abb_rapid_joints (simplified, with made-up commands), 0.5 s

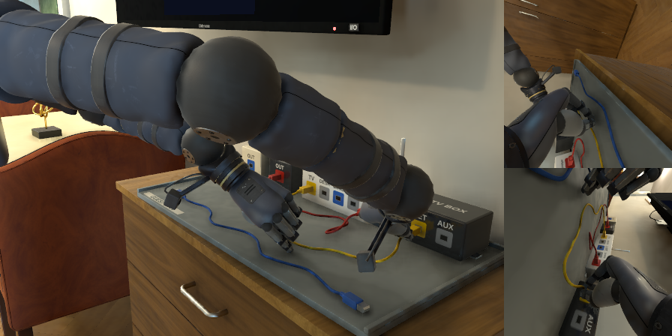R joints 81 63 -113 67 0 33 15, 650 -425 899, 78 -4 -62, 5 100 0, 0, tips 15 37 125, 17 52 126, 7 45 63, -10 43 56, -22 42 51. L joints 64 -15 -92 66 39 -39 -18, 496 -304 878, 60 -12 -79, 19 98 0, 0, tips 15 -43 124, 19 -52 126, 6 -44 71, -10 -40 63, -21 -40 57. Torso joints 717. Base. Camera -27 -876 1247, 59 75 -29, 79 -61 0
T_ROB_R: MoveAbsJ [81.3,63.4,-113.4,67.4,0.0,33.0,14.7], v10, fine, tool0;
T_ROB_R: g_MoveTo 0.0;
T_ROB_R: Set_thumb [15.3,37.1,125.0];
T_ROB_R: Set_index [16.7,52.1,125.8];
T_ROB_R: Set_middle [6.7,45.2,63.0];
T_ROB_R: Set_ring [-10.3,42.7,55.8];
T_ROB_R: Set_little [-21.8,41.9,50.7];
T_ROB_L: MoveAbsJ [64.0,-14.6,-91.8,66.4,38.6,-38.6,-17.8], v10, fine, tool0;
T_ROB_L: g_MoveTo 0.0;
T_ROB_L: Set_thumb [15.3,-43.2,124.5];
T_ROB_L: Set_index [18.8,-52.4,125.6];
T_ROB_L: Set_middle [6.4,-43.8,71.4];
T_ROB_L: Set_ring [-10.0,-40.1,63.3];
T_ROB_L: Set_little [-21.1,-39.7,56.8];
Set_torso [716.8];
Set_base [0.0,0.0,0.0];

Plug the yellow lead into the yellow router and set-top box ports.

T_ROB_R: MoveAbsJ [80.9,62.6,-113.2,65.9,0.3,33.8,14.6], v20, fine, tool0;
T_ROB_R: Set_thumb [19.3,73.7,106.1];
T_ROB_R: Set_index [23.5,18.0,105.8];
T_ROB_R: Set_ring [-10.5,43.1,55.6];
T_ROB_R: Set_little [-21.4,41.9,50.7];
T_ROB_L: MoveAbsJ [62.3,-15.1,-92.5,63.5,38.3,-36.3,-19.1], v30, fine, tool0;
T_ROB_L: g_MoveTo 0.1;
T_ROB_L: Set_thumb [15.3,-46.2,122.5];
T_ROB_L: Set_index [17.8,-50.4,124.6];
T_ROB_L: Set_middle [6.4,-43.8,68.4];
T_ROB_L: Set_ring [-10.0,-41.3,59.5];
T_ROB_L: Set_little [-21.1,-39.7,54.8];
Set_torso [715.9];
